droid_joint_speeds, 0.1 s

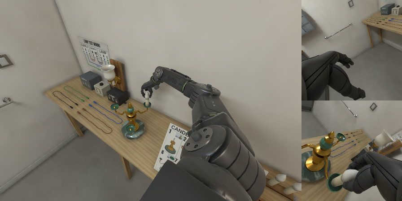R joints 35 66 -32 56 94 -57 -43, 520 -571 1060, -3 -1 -100, 96 27 -3, 21, tips 12 20 105, 20 53 106, 6 53 105, -8 36 47, -18 35 43. L joints 3 96 -32 132 45 -31 71, 403 300 1098, 0 -27 -96, -100 -1 0, 65, tips 13 -1 104, 20 -78 106, 5 -78 105, -8 -34 55, -18 -33 50. Torso joints 916. Base. Head -53 41. Camera 105 -67 1594, 45 -60 -66, -79 -61 0

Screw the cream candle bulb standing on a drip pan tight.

[-0.05, 0.04, -0.01, 0.10, -0.09, 0.09, 0.24, 0.92, 0.000, 0.000, 0.000, 0.000, 0.000, 0.000, 0.000, 0.000, 0.000, 0.000, 0.000, 0.000, 0.000, 0.000, 0.000, 0.00, 0.00, 0.00, -0.01, 0.01, 0.01, -0.01, 0.19, 0.000, 0.000, 0.000, 0.000, 0.000, 0.000, 0.000, 0.000, 0.000, 0.000, 0.000, 0.000, 0.000, 0.000, 0.000, 0.000, 0.000, 0.000, 0.00, 0.00, 0.00]
